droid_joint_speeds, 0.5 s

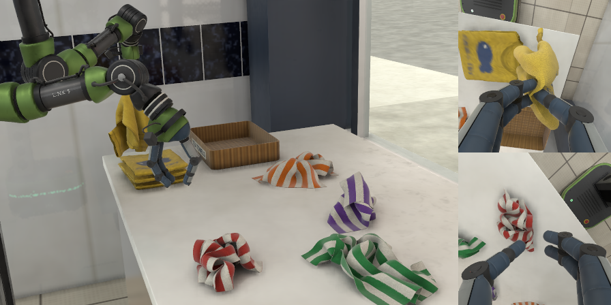R joints 21 -26 127 -10 -58 -162, 356 -337 223, 9 0 -100, -81 59 -7, 25, tips 0 -21 146, 12 20 147, -12 21 147. L joints 30 0 116 -35 -95 -125, 386 472 278, 0 0 -100, -8 100 0, 0, tips 0 6 145, 12 -6 147, -12 -7 147. Torso joints 841. Base. Camera 137 -1485 644, 27 91 -30, 95 -30 -5

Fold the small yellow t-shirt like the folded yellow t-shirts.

[0.00, 0.00, 0.00, 0.00, 0.00, 0.00, 0.81, 0.000, 0.000, 0.000, 0.000, 0.000, 0.000, 0.000, 0.000, 0.000, 0.00, 0.00, 0.00, 0.00, 0.00, 0.00, 1.00, 0.000, 0.000, 0.000, 0.000, 0.000, 0.000, 0.000, 0.000, 0.000, 0.000, 0.000, 0.000, 0.000]
